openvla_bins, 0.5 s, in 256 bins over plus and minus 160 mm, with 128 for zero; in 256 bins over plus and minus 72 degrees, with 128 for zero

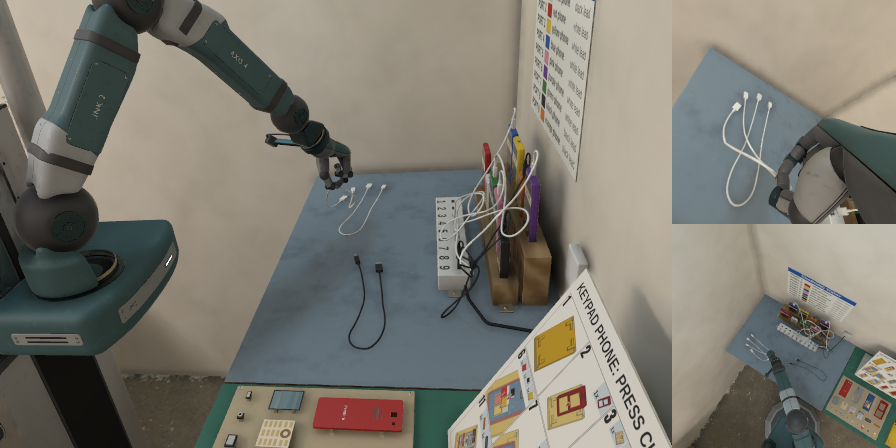R 9 -79 1215, 17 90 41, 65 -41 63, 0, tips 18 40 106, 19 52 107, 7 45 63. Base. Camera 606, -11 -88 -46

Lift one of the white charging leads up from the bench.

124 59 112 128 126 127 0 128 128 128 128 127 128 128 128 128 128 128 128
